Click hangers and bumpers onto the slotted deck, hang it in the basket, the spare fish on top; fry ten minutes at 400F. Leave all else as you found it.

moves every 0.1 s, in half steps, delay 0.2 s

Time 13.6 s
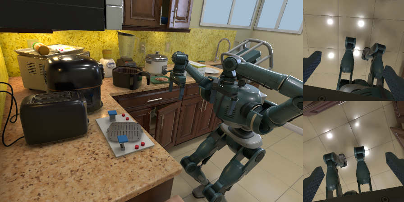C525 R545605505500600500461500592110e555563578 L591594444501600500462500592110e648553398

hold
R500498500 L500498500
R500490500e500490500 L500490500e500490500
R500478500e500478500 L500480500e500478500
R500470500e500468500 L500470500e500468500
R500462500e500462500 L500462500e500462500
R500454500e500458498 L500452500e500458502
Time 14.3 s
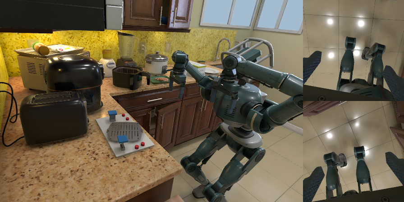C525 R545601505500600500461500592110e556559578 L591590444501600500462500592110e648549398

R500448500e502456498 L500448500e500458502
R500454500e502458498 L500454500e500460500
R500460500e500460500 L500460500e500460500
R500462500e500460500 L500460500e500460500
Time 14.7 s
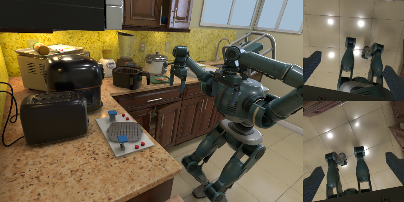C525 R545591505500600500461500592110e556549577 L591580444501600500462500592110e648540399

R500462500e500460500 L500462500e500460500
R500460500e500460500 L500462500e500460500
R500462500e498460500 L500462500e500460500
R500460500e500460500 L500458500e500458500
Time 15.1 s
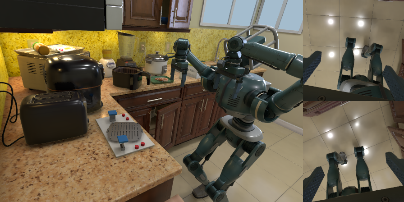C525 R545582505500600500461500592110e556541577 L591571444501600500462500592110e648531399

R500460500e500460500 L500460500e500460500
R500458500e500460500 L500460500e500462500
R500460500e500460500 L500462500e500462500
R500462500e500462500 L500462500e500462498
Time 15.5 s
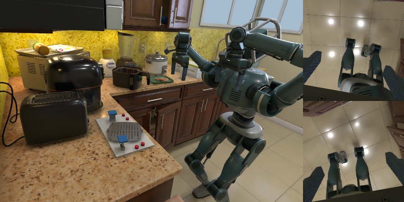C525 R545574505500600500461500592110e556532577 L591562444501600500462500592110e648523399

R500462500e500462500 L500462500e500460500
R500460500e500460500 L500460500e500460500
R500460500e500460500 L500460500e500460500
R500462500e500460500 L500462500e500460500
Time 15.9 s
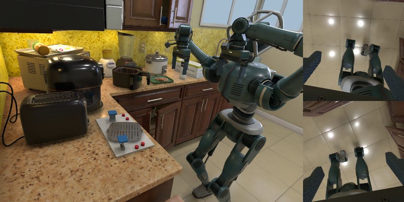C525 R545565505500600500461500592110e556523577 L591554444501600500462500592110e648514399

R500462500e500460500 L500462500e500460500
R500460500e500460500 L500460500e500460500
R500460500e500460500 L500460500e500460500
R500462500e500460500 L500460500e500460500
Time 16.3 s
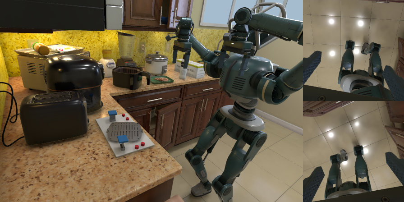C525 R545556504500600500461500592110e556514577 L591545444501600500462500592110e648505399

R500468500e498462502 L500466500e500462498
R500476500e496468503 L500476500e499466496
R500488500e498482502 L500488500e500480498
R500496500
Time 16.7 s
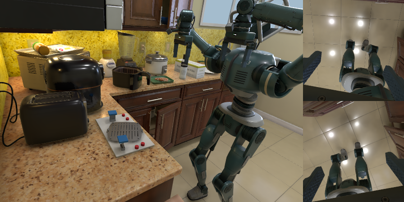C525 R545549505500600500461500592110e555506578 L591537444501600500462500592110e648497398

hold
hold
hold
hold
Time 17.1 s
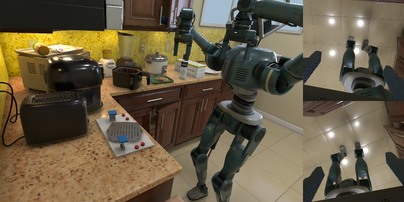C525 R545548505500600500461500592110e555506578 L591537444501600500462500592110e648497398

B503500499
B512500494
B525500486
B539499478
B551499472
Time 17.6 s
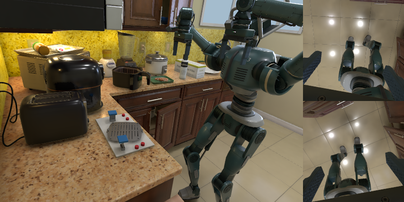C525 R541547505500600500463500593110e552506578 L586536444500600500464500593110e641497396

B558499469
B561499467
B560498467
B556498469
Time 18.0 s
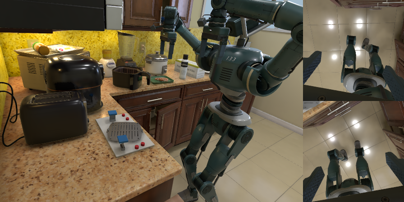C525 R518548506500600500472500596110e536506578 L557537441501600500472500596110e609497389

B548499473
B537499480
B525500487
B511500494
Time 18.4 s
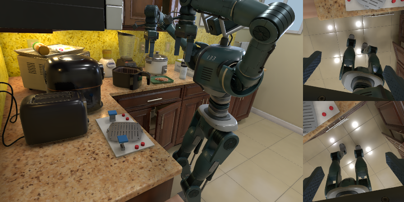C525 R497548509501600500480500598110e522506579 L531537441501600500480500598110e579497385

hold
hold
hold
hold
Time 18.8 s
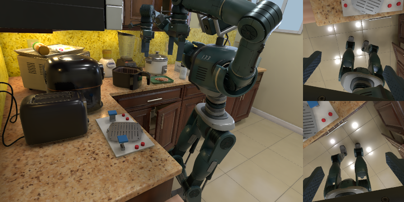C525 R496547510500600500481500598110e520506580 L529536442501600500481500598110e575497385

hold
hold
hold
R499524484493492507460 L479528488500498500460
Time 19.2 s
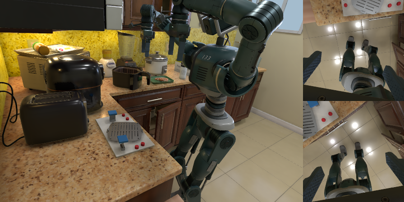C525 R495548510500600500481500598110e520506580 L528537442501600500481500598110e575497385

R496550468489482516460 L456558473500496500460
R494564458487478519460 L445576465500496500460e476530482
R494564456485478519460 L443580464500496500464e475528486
R496564458483476519460 L443582466500494500500e473530487
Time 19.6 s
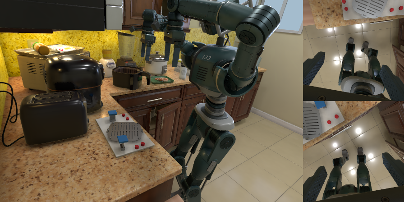C525 R495556504491599493470504595090e518509580 L521547437501600500479500598089e571501382

R496564458484476521460 L443582464500494502500e469534487
R496564458484478521460 L441582464498494502500e470534489
R498564456484478521460 L441582464e469532496
R498564458484476521460 L443582464500496500500e467534498
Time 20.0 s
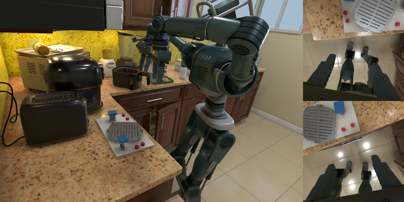C525 R494571495478595479453509588054e515514581 L508565429501600500475500597062e565508380

R498562458483476519460 L443580464500494500500e465534498
R498562456483476519464 L441582464500494502500e464536501
R498562458486478521500 L441582464500494502500e464536505
R498562458486478521500 L443580464498494502500
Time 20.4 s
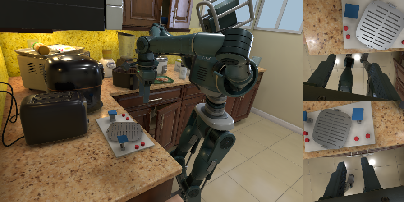C525 R493584485469588463437510577018e510521579 L496583422501600500471500596062e557516380

R498560458484476521500 L443578466498496502500
R500560457483476519500 L445580465500496502500
R500560455483478519500 L450580469500496500500
R498560456484478521500 L463570478500496500500e472550505
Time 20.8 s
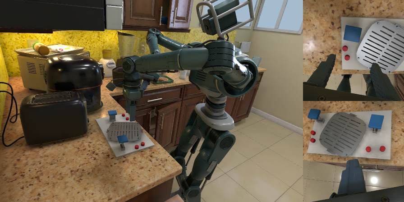C525 R493598476464578448423508564000e505532576 L484601414500600500468500595062e548525382

R498558458484478521500 L480556489500496502500e484544499
R501550463485480519500 L493532495
R501540471489484516500
R499522486494490509500 L500500502
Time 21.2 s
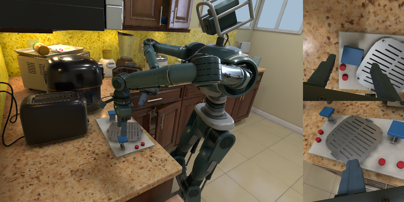C525 R493611467463566434413502550000e502549573 L479613411500600500465500594062e544534382

R499506496
hold
hold
hold
L504526499
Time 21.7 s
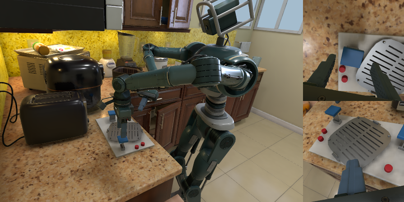C525 R493614465464562431411500546000e502553572 L479613411500600500466500594062e544534382

L508552499
L506560499
L502548500
L500528500
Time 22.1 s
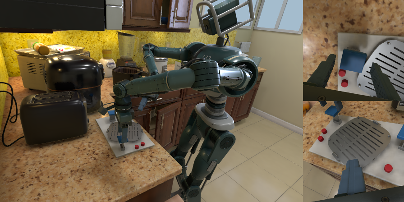C525 R493614465464562431411500546000e502553572 L480622411500600500466500594062e543538382

hold
hold
hold
L500500500500500500460
L500500500500500500460
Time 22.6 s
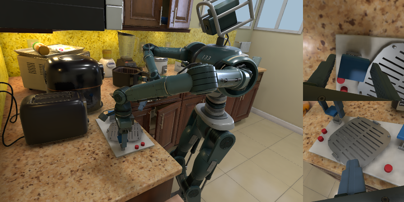C525 R493614465464562431411500546000e502553572 L480625411500600500466500594062e542539382

L500500500500500500460
L500500500500500500460
L500500500500500500490
L500500500500500500490
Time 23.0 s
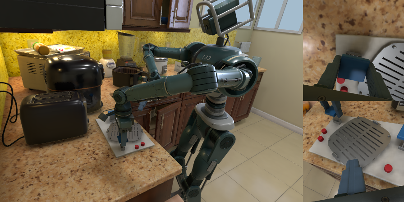C525 R493614465464562431411500546000e502553572 L480625411500600500466500594042e542539382

L500500500500500500490
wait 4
R485518484e494506481 L498470502500504500500
R470538471e490516467 L492444512500510500500
R463548462e491536461 L472452538500514500500e479478528
R463548462e497550470 L453476566500516498500
R471544473e500546478 L441492580498516500500
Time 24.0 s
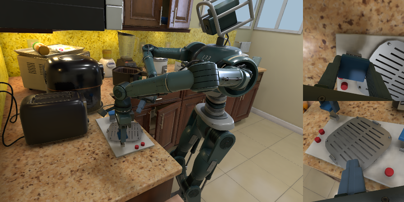C525 R489619461464562431411500546000e500557567 L478618412500600500470500595042e541536385

R483540483 L441500580500516500500
R492530489 L445500577500514500500
R497522494 L450504570500512502500
R500518500 L459514556500512502500
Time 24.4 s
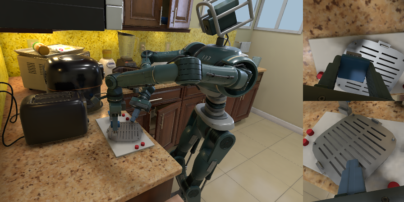C525 R483628455464562431411500546000e500565562 L466616429501600500482500598042e529539401

R500518502e506524501 L472520536500512500500
R500520502e505518505 L486516515500508500500
hold
hold
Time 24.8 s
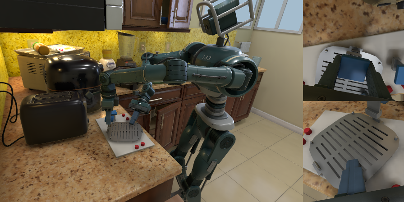C525 R483630455463561430411500546000e501568563 L459619440501600500490500600042e524544411

hold
L498500500
hold
L498502500
L496504499
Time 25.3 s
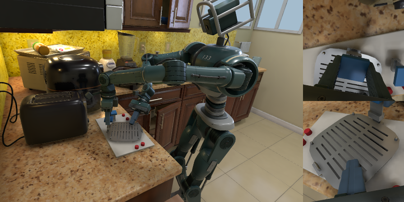C525 R483630455463560429411499546000e501568563 L458619440500600500491500600042e524544411

L494506499
L496506499
L498506498
L498506498
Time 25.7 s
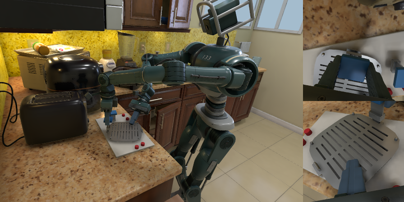C525 R483630455463560429411499546000e501568563 L458620440500600500491500600042e524545411

L498508498
L498508500
L498508500
hold
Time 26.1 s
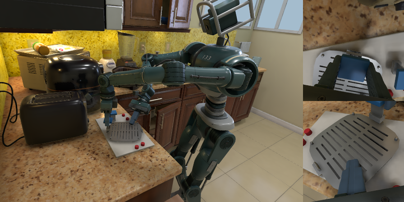C525 R483630454463560429411500546000e501568563 L458621439500600500491500600042e524545411

hold
hold
R501514504 L500508498
R501510504 L500516498
L502520500
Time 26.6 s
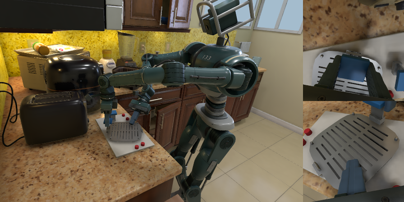C525 R483630455463561429411500546000e501568563 L458622440500600500491500600042e524546412

L502526500
hold
L502528500500502498500
hold
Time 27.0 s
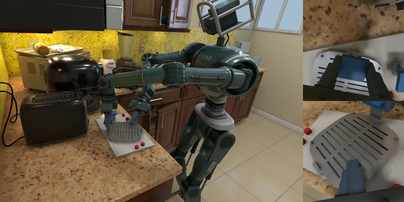C525 R484630455463561430411500546000e501568563 L458623439499600500491500600042e524546411

hold
L504532499
R498512502 L504538499
hold
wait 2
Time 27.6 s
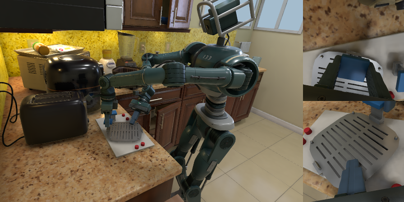C525 R484630455463561430411499546000e501568563 L458623440499600500491500600042e524546411

R498514500 L506544499
R498516500 L506550499
hold
L506550499
hold
